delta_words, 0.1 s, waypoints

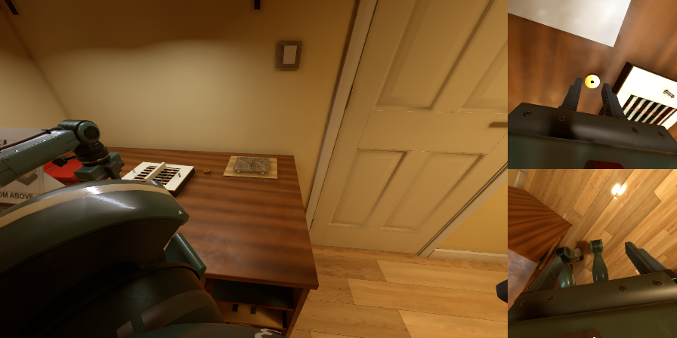R 365 247 48, 0 100 0, 71 0 -71, 110. L -450 374 415, 0 100 0, 4 0 100, 35. Base. Head 45 34. Camera 414, 0 56 83, 100 0 0

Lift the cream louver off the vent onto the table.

L right 9 up 32 away 13 cw 8 B500500499 E498500
